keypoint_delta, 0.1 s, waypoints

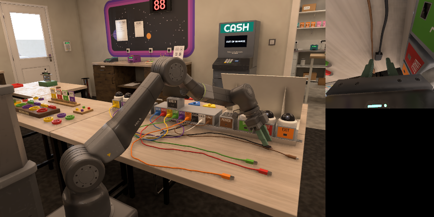R 429 419 856, 42 87 -27, 66 -8 75, 35. Base. Camera 453, -1 29 96, 100 3 0

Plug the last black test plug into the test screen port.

R499512500504500500503499501 B499500500
